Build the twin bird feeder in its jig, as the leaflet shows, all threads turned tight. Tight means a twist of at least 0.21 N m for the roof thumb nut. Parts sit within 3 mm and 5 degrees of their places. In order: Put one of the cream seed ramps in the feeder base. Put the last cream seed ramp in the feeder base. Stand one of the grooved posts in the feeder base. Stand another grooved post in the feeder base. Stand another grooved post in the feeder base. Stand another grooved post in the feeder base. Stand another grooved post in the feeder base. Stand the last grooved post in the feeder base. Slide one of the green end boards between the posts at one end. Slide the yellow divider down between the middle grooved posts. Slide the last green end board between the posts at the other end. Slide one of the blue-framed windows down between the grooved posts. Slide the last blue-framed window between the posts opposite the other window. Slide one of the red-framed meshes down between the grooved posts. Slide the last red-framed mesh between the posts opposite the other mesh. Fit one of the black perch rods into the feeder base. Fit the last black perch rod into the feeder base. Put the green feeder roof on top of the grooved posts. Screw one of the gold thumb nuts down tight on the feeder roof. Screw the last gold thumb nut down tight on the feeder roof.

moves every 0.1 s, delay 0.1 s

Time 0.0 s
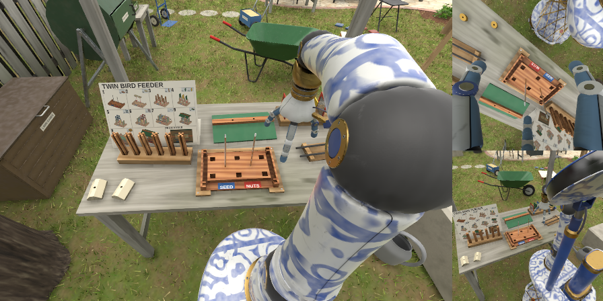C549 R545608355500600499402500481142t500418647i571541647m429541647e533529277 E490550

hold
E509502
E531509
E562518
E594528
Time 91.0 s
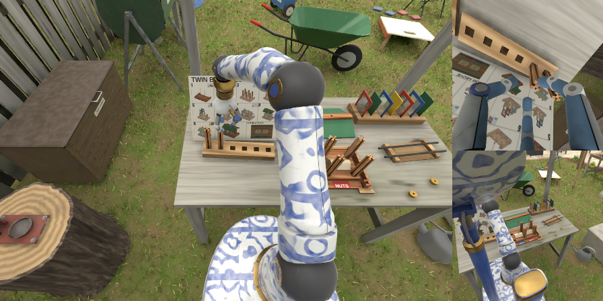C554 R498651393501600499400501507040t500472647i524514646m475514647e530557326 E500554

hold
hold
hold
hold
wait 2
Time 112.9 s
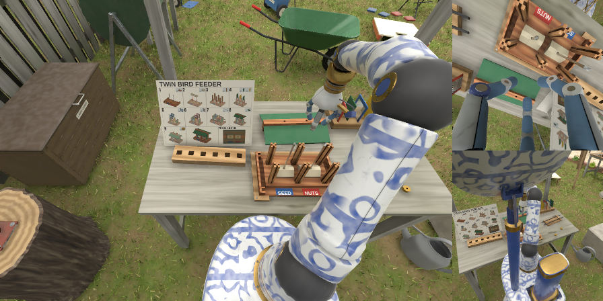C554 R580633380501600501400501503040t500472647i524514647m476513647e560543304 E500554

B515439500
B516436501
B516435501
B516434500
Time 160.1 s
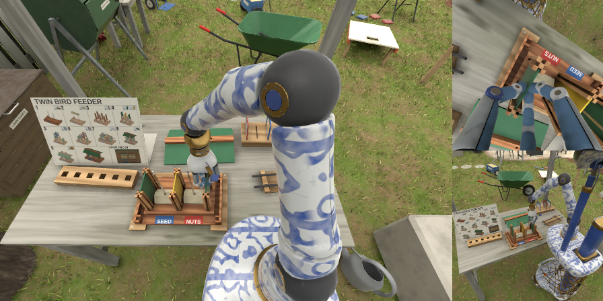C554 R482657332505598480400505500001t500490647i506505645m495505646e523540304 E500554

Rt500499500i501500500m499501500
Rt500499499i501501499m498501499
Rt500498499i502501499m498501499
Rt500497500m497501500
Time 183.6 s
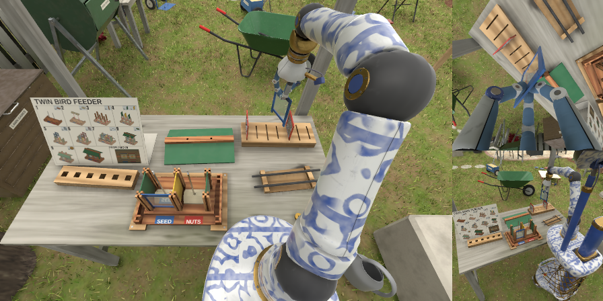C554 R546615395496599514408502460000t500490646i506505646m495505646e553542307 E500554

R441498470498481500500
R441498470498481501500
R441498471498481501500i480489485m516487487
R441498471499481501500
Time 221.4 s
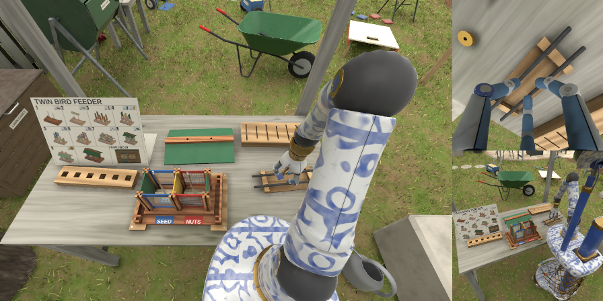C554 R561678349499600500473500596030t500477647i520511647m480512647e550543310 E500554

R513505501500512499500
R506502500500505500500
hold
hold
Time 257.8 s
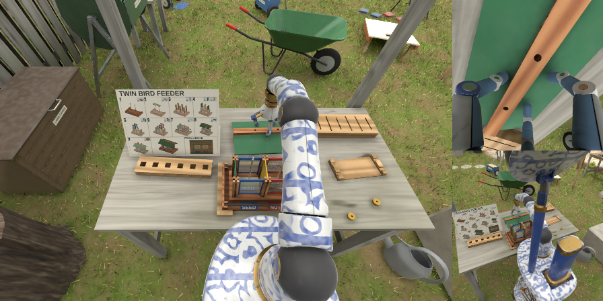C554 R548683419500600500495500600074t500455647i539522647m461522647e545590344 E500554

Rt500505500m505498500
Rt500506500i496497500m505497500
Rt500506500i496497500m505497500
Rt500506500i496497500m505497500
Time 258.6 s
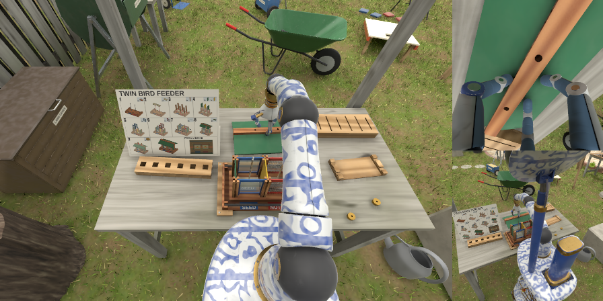C554 R548683419500600500495500600052t500463646i528516647m473516647e545590344 E500554

Ri496497500m505497500
Ri496497500m505497500
Ri495497500m505497500
Rm505497500
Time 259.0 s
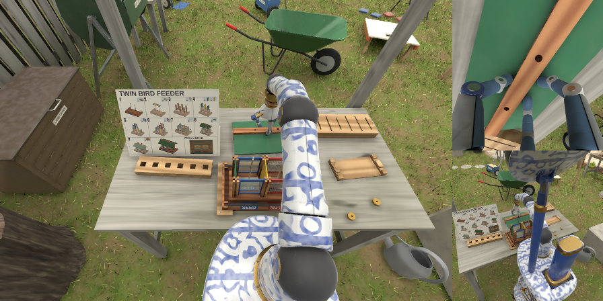C554 R548683419500600500495500600043t500463646i523513647m479513647e545590344 E500554

Ri495497500m505497500
Ri495497500m505497500
Ri495497500m505497500
Ri495497500m505497500
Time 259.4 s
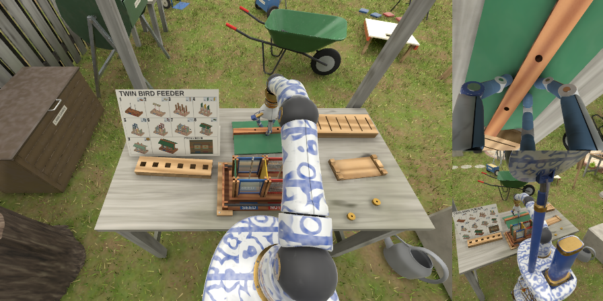C554 R548683419500600500495500600035t500463646i518510647m484510647e545590344 E500554

Ri495497499m505497499
Ri495497499m505496499
Ri495498500m505496499
Ri496498500m505497500
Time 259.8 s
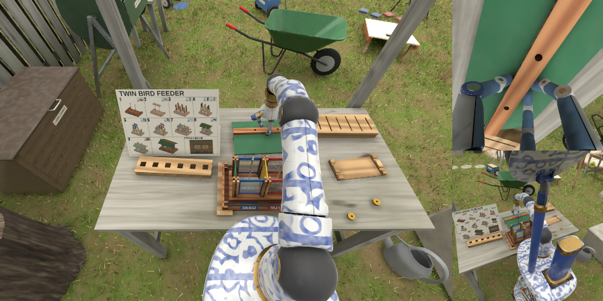C554 R548683419500600500495500600027t500462646i512507646m489507647e545590344 E500554

Ri496498500m505497500
Rt500500501i496497500m505496500
Ri496497500m505496499
Rt500505499i494496497m507495496
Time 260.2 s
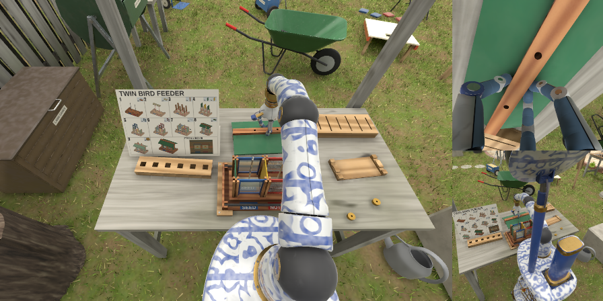C554 R548683419500600500495500600023t500461647i508505647m493505648e545590344 E500554

Rt500519494i482489486m519488485
Rt500530488i471483473m529482472
Rt500532486i469482469m532481467
Rt500532487m532481469
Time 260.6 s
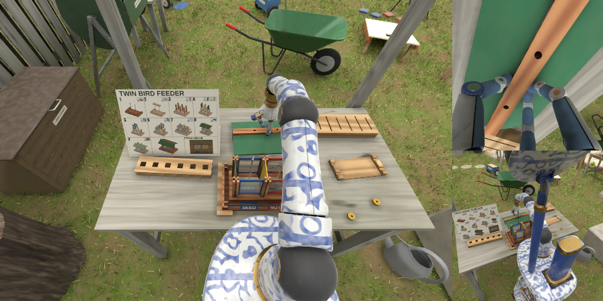C554 R548683419500600500495500600016t500464646i506503645m496503645e545590344 E500554

Rt500531487i469482471
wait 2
R500494500
R500486500
R500471499
R500458497
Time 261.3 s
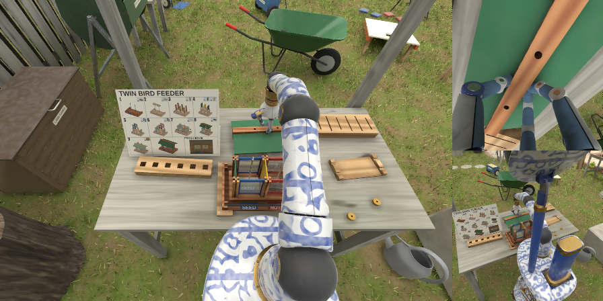C554 R548679419500600500495500600016t500464646i506503645m496504645e545588343 E500554

R499448494
R498442490
R497441483
R496442476
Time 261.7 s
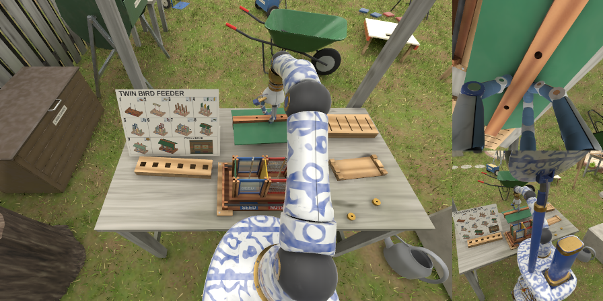C554 R547657416500600501495499600016t500464646i506503645m496504645e545575338 E500554

R495446470499501501500
R494450464
R494455458499501500500
R493460453
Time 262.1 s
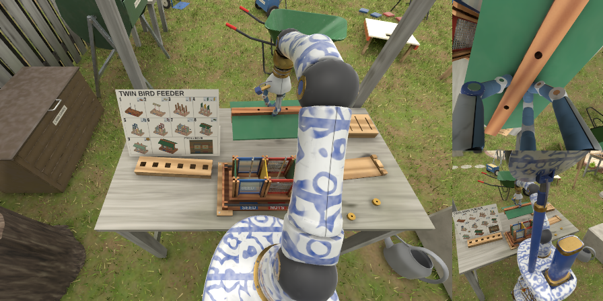C554 R545634402500600501496499600016t500464646i506503645m496504645e543555324 E500554

R492466449499501500500
R491471446
R491475443499501500500
R491479442499502500500
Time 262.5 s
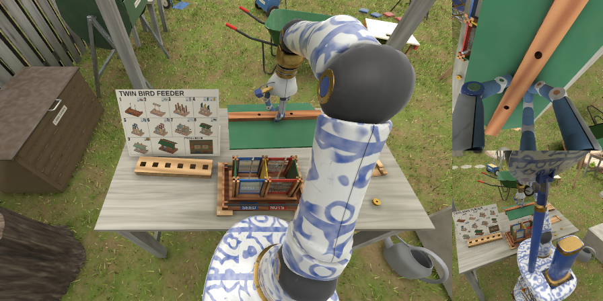C554 R542620379500600502497498600016t500464646i506503645m496504645e541538302 E500554

R491482445
R492486450
R494496459498501500500
R495506469
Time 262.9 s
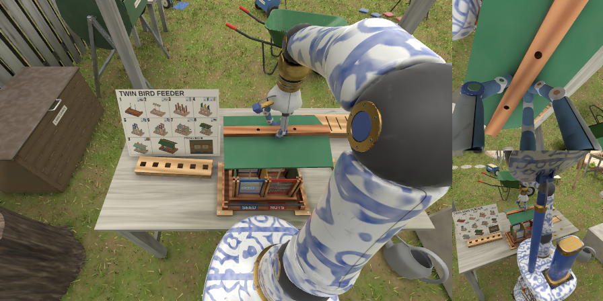C554 R538614356501600502499498600016t500464646i506503645m496504645e539529279 E500554

R497513483
R499516494
R500515499
R500511500
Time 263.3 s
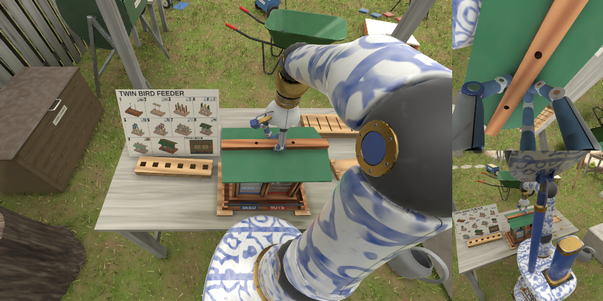C554 R537621349501600501500499600016t500464646i506503645m496504645e538528273 E500554

R500504499
hold
hold
R501499500
hold
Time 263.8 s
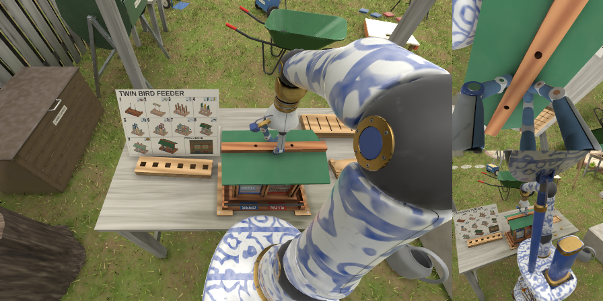C554 R537623349501600500500500600016t500464646i506503645m496504645e538528274 E500554

hold
R500498500
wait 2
R499502500
R498505500500501501500
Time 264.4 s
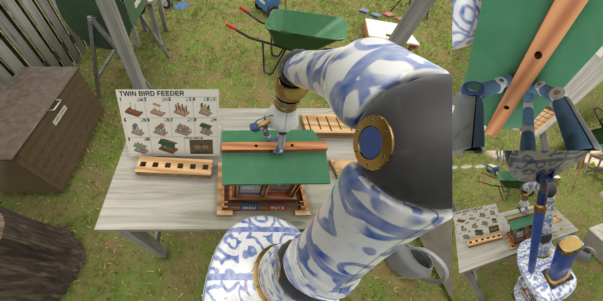C554 R537623349501600500500500600016t500464646i506503645m496504645e538528274 E500554

R498503500
hold
hold
hold
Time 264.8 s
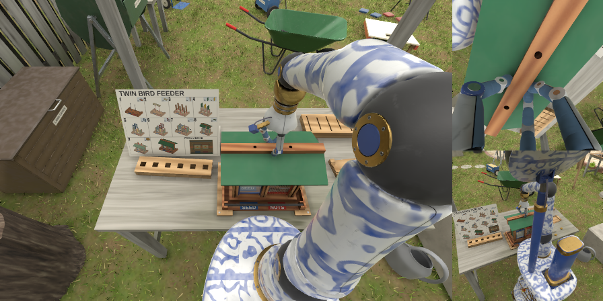C554 R536625349500600501501499600016t500464646i506503645m496504645e538528275 E500554

hold
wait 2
R501501500
R501503500
R500503500
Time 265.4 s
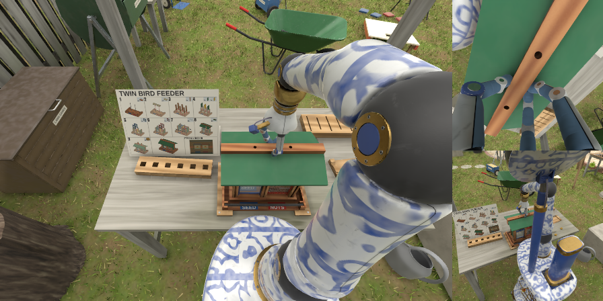C554 R537626349500600501501499600016t500464646i506503645m496504645e538528275 E500554

R500503500
R500503500
R500502500
hold
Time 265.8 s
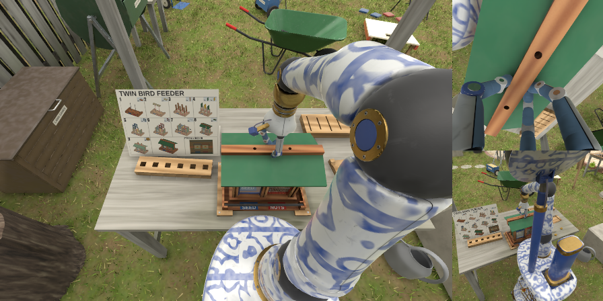C554 R537628349500600500501500600016t500464646i506503645m496504645e538528276 E500554

hold
hold
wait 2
R500504500
R500510499
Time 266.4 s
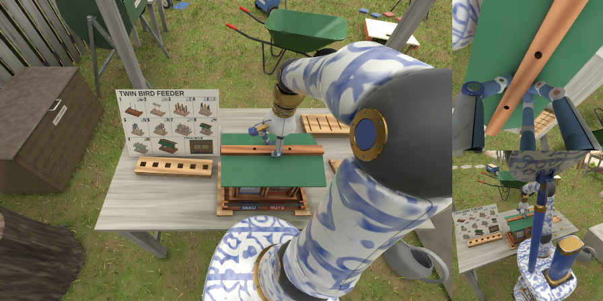C554 R537628350500600501501499600016t500464646i506503645m496504645e538528276 E500554

R500519499
R500526500
R501523500
R501516500
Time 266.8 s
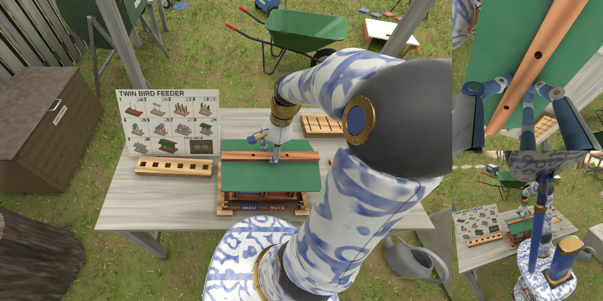C554 R537638349500600500501500600016t500464646i506503645m496504645e539529281 E500554

R500511499
R500508499
R500503500
R500500500
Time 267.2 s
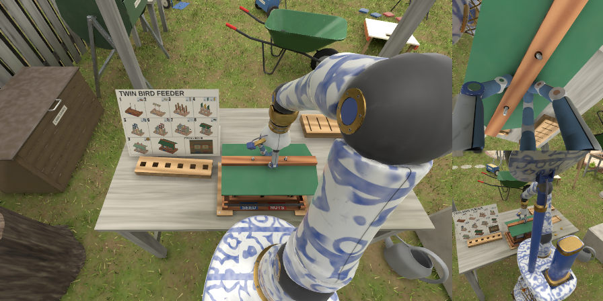C554 R537643349500600500501500600016t500464646i506503645m496504645e539530285 E500554

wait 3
R500501501t500516495i483490487m518489487
Rt500499500i499500500m501500500
R500501501i501500500m499500500
Rt500499500i501501500m499501500
Rt500499500i501501500m498501500
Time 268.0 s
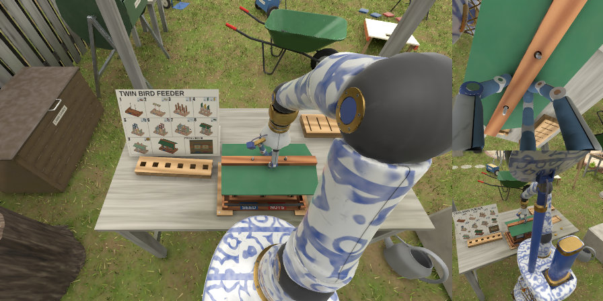C554 R537643350500600500501500600021t500461646i508504646m495504646e539530285 E500554

Rt500499500i501501500m498501500
Rt500492500i511506500m487507500
Rt500485500i524514500m474514500
Rt500484500i530518500m468517500
Rt500492500i521512500m478512500
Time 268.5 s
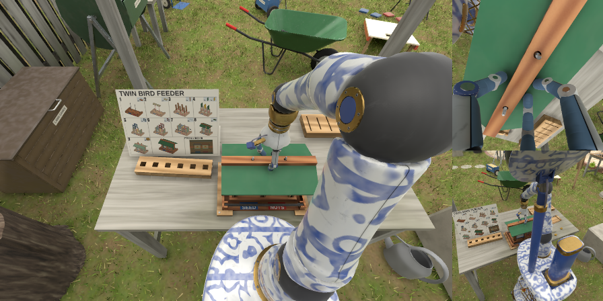C554 R537643350500600500501500600051t500450646i522512646m479513646e539530285 E500554

R500499500t500505500i499500500m500499500
R500493500t500513500i495497500m504497500
R500486500t500512500i491495500m509495500
R501477500t500512500i496498500m504498500
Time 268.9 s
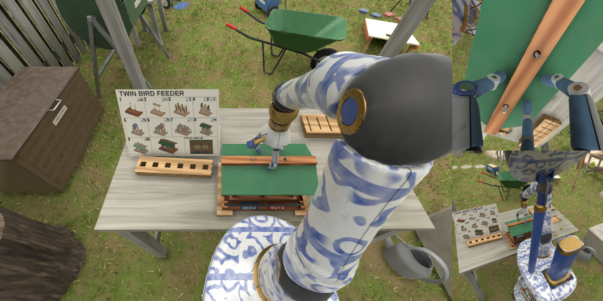C554 R537641350500600500501500600061t500453647i530517646m470517646e539530285 E500554

R502470500500499500500t500512500i497498500m504498500
R506469499500497500500t500512500
R512473497500494500500t500504499i493496498m507496498
R524486495500489499500t500501500i499500500m500500501
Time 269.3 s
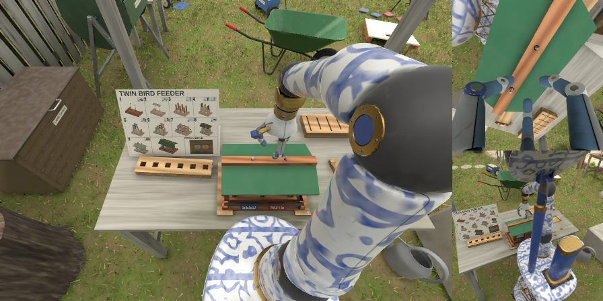C554 R539629350500600501497499600046t500468647i526515646m474515646e539529278 E500554

R535499493500483499500t500503500i498499500m502499500
R546507489499476500500t500511498i492495497m509495497
R555510485499472499500t500502500i502501501m498501500
R558512481500470499500
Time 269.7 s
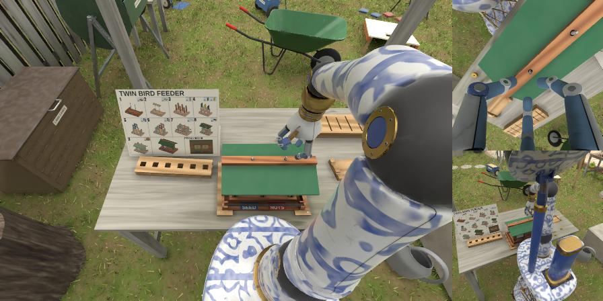C554 R556628346499600501467499595033t500474645i520512645m480512645e540528275 E500554

R558512478500468499500
R559512476499468499500
R558512474499468498500
R556513471500468498500
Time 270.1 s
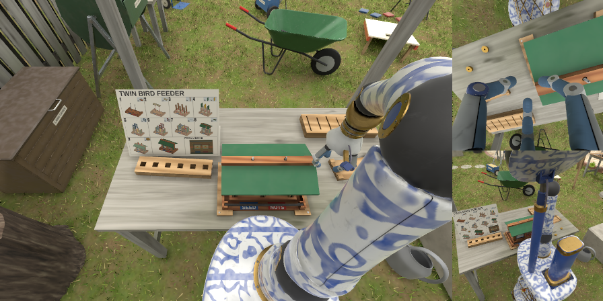C554 R582634336499600500427499569044t500470646i525515647m474515646e545529276 E500554

R555513469500468499500
R553517469499469499500
R550523470499471498500
R541536475500477498500
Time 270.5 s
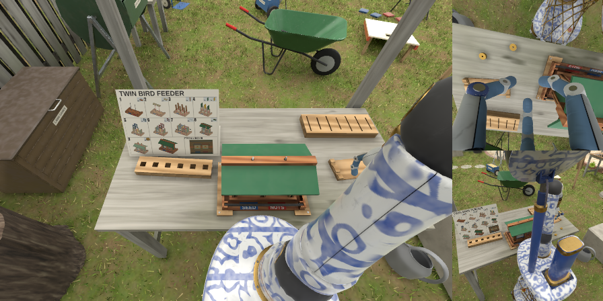C554 R606641322499600500404499527044t500470646i526515647m474515646e553531280 E500554

R530549480500482499500
R520558487499487499500
R513560492500492499500
R507554496500496499500
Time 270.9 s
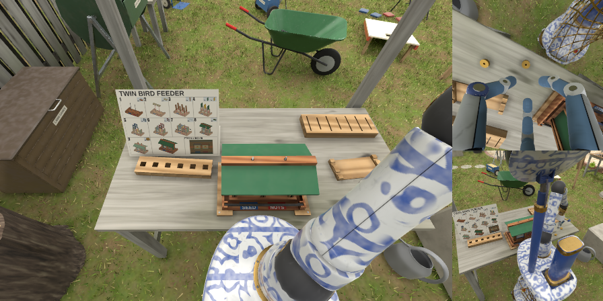C554 R618663315499600500400499503044t500470646i526515647m474515646e568538289 E500554

R503545498e530522511
R501533499500499499500e523516504
R500521500
R499510500
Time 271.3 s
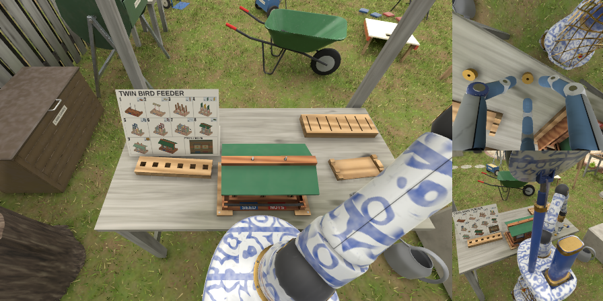C554 R619681314499600499400499500044t500470646i526515647m474515646e582547294 E500554

hold
R500500500
hold
hold
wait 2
